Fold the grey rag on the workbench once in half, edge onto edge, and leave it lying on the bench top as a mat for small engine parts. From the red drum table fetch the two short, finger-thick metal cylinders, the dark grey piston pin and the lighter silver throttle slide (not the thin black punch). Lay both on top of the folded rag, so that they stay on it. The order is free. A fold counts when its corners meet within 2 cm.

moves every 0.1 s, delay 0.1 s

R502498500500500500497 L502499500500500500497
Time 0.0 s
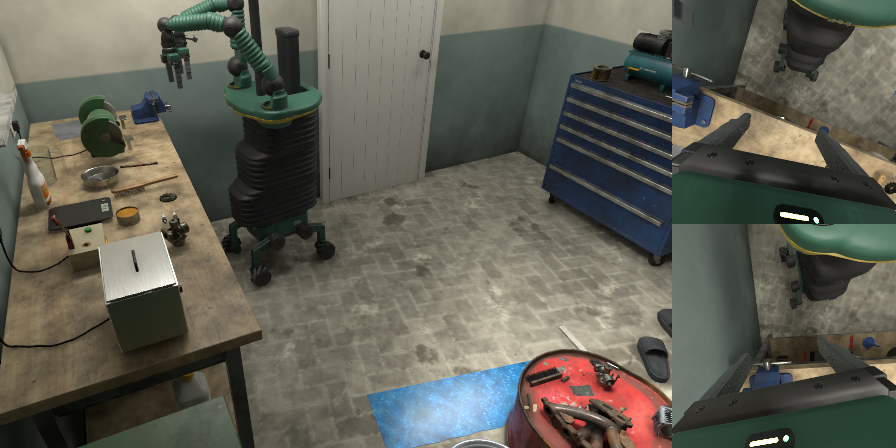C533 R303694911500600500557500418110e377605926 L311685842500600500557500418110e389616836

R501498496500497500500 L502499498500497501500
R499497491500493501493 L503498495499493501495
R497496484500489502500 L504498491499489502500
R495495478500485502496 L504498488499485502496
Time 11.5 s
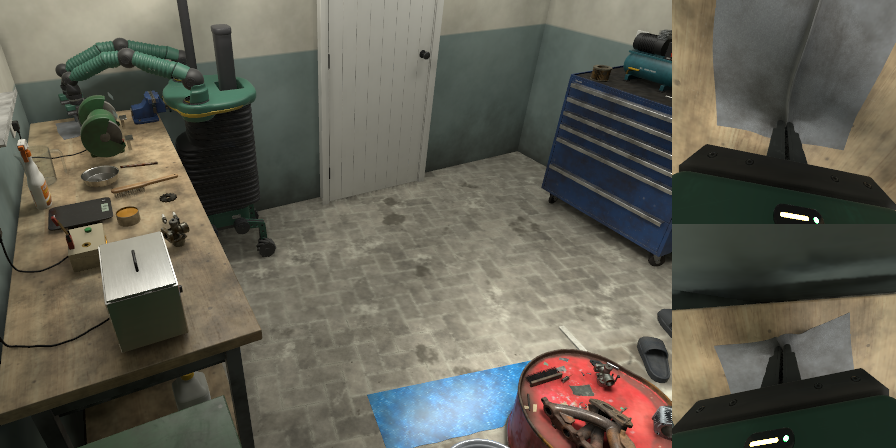C533 R154748886499600500582500557002e223658918 L184748843505600492582500557002e254655856

R502471499497503503500 L500471498497503503500
R503467498497503503500 L499469497497503503500
R502468497497503503500 L496469494497503504504
R499468495496504505500 L492468490496504505500
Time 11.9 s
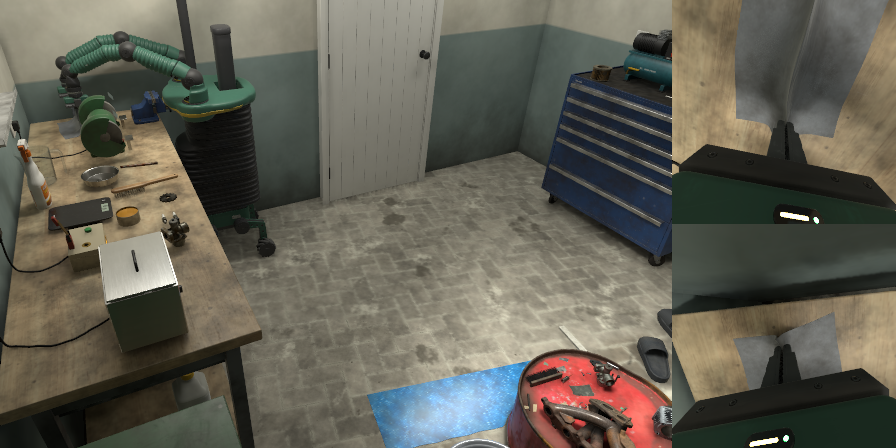C533 R154738885495600496584506554002e226649920 L182738842501599488584506554002e257648857

R498466493494506507500 L488466487494506507500
R498465491493507508500 L486465485493507508500
R498466491494507507500 L486466484493507508500
R498472492495506506500 L488471486494505507500
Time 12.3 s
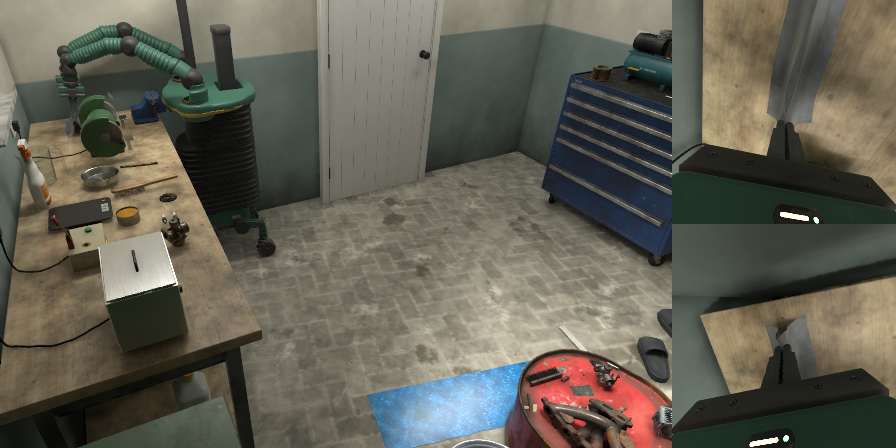C533 R153724882486598489587518546002e232638923 L177724837491598481587517546002e261642858

R498479494496504505500 L490479489496504505500
R499488497 L495488494
L499496498499501501500
L501499500
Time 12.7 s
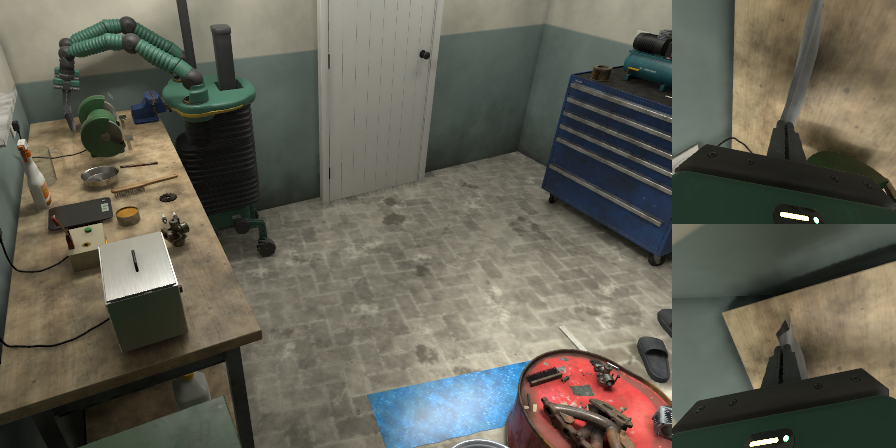C533 R152715880478596485588526539002e236633924 L173715833482595476588526539002e262640858

hold
R502498500
hold
hold
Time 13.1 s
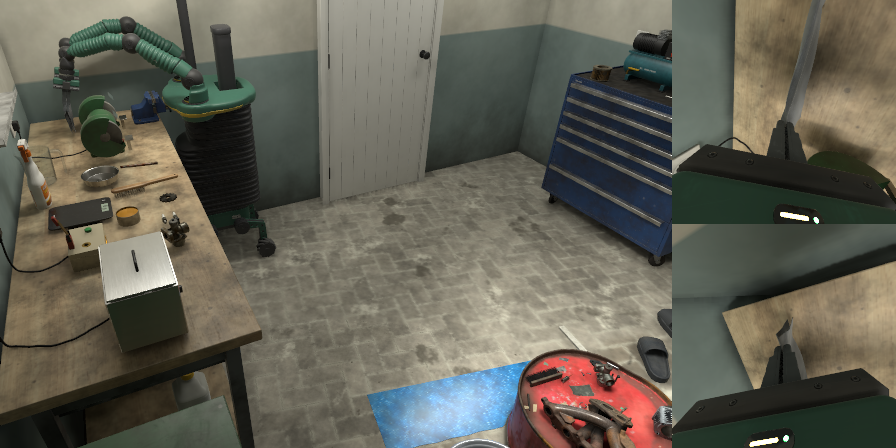C533 R151715880478596485588526539002e236633924 L173715833482595475588527539002e263639858

R508502503 L508503502
R515506506500501501500 L514507505
R523509509 L522509509
R529511511 L528511512
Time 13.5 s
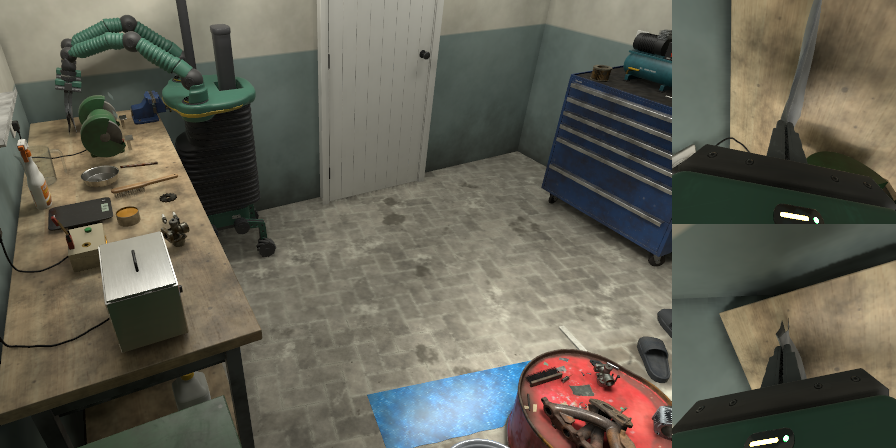C533 R154717881478596485588526539002e238630925 L175717834482595475588527539002e264637859

R531513513 L531512513
R531514514500500500500 L531513514
R530516514 L530516513501499500500
R529518513 L529519513
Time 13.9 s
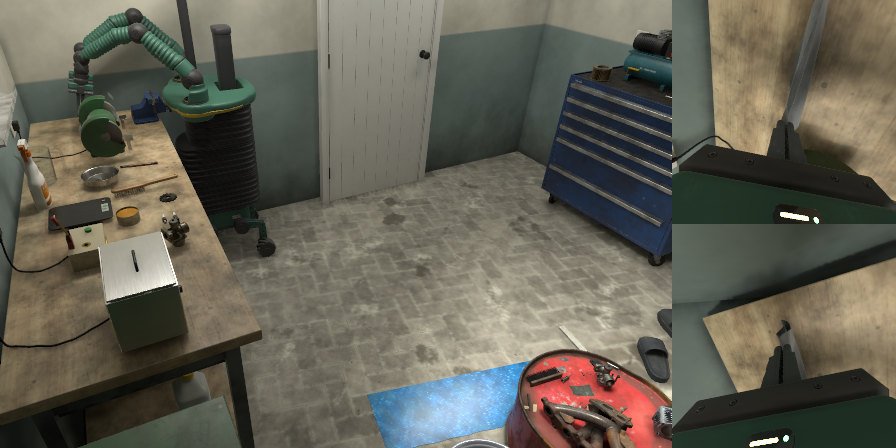C533 R166723886477596485588527539002e245622928 L187723839482595475588527539002e272628863

R527521512 L527521512e508493501
R525522511 L525522511e505495498
R522522510 L522522509e502498498
R518521508 L518521508e499501500
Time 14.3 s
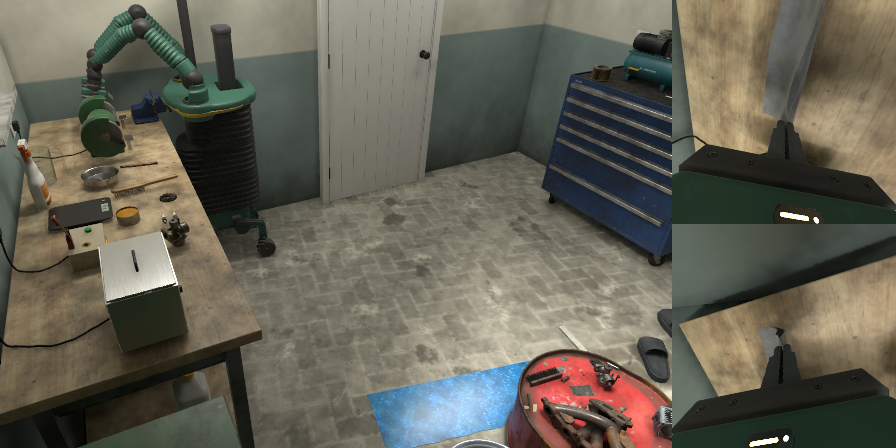C533 R177732892477596485588527539002e249619930 L198732845482595476588527540002e276624864

R516521507 L516521508e497503500
R514521506 L515521507e496503500
R512517505 L512517505e496504500
R509512503 L509513503e496504499
